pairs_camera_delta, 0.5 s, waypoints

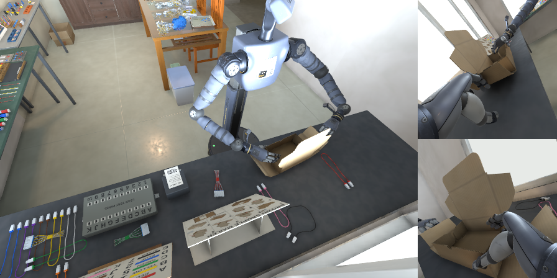R 381 75 1131, 85 1 53, 45 50 -73, 90, tips 15 -9 124, 21 95 126, 5 96 126, -8 96 121, -28 92 108. L 722 -23 1239, -33 78 53, 64 -23 74, 59, tips 15 -10 124, 24 -84 125, 6 -84 125, -10 -40 66, -21 -39 59. Base. Camera 1012, 2 -60 -80

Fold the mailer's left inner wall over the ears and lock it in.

R: position x=-1 y=+3 z=+5 rotation rx=+1.5 ry=-0.3 rz=+0.2 grip=-2 thumb thumb_x=+0 thumb_y=+1 thumb_z=+0 index index_x=+0 index_y=+0 index_z=+0 middle middle_x=-1 middle_y=+0 middle_z=+0 ring ring_x=-5 ring_y=-6 ring_z=+1 little little_x=+0 little_y=+0 little_z=+0 | L: position x=-57 y=+6 z=-50 rotation rx=-4.8 ry=-0.6 rz=+9.0 grip=+1 thumb thumb_x=+0 thumb_y=+0 thumb_z=+0 index index_x=+0 index_y=+0 index_z=+0 middle middle_x=+0 middle_y=+0 middle_z=+0 ring ring_x=+0 ring_y=+0 ring_z=-1 little little_x=+1 little_y=+1 little_z=-1 | base forward=+0 left=+0 turn_left=+0.0
